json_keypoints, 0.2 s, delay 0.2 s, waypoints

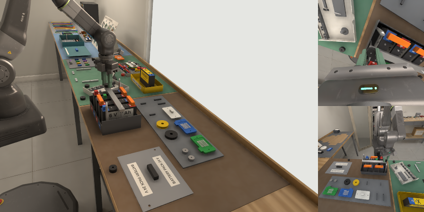R 480 -92 977, 0 0 -100, 25 -97 0, 27. Base. Camera -27 -1010 1433, 60 64 -48, 75 -66 8
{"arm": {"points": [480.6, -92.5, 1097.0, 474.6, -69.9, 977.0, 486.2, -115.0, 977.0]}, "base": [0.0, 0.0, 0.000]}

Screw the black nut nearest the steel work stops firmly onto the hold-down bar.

{"arm": {"points": [480.0, -91.5, 1096.2, 474.7, -64.5, 976.0, 485.8, -120.0, 976.4]}, "base": [-0.5, -0.2, 0.000]}
